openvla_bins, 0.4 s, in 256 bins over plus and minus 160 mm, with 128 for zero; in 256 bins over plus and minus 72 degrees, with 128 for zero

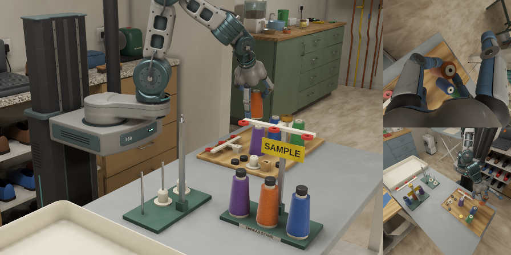R 230 -120 1628, 29 59 76, 89 12 -44, 35, tips 0 -27 156, 102 0 154, 0 27 157, -98 0 155. Base. Camera 1398, 1 -94 -33

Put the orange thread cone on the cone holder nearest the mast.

112 111 57 105 145 127 32 128 128 128 128 128 127 128 128 128 128 128 128 128 128 128
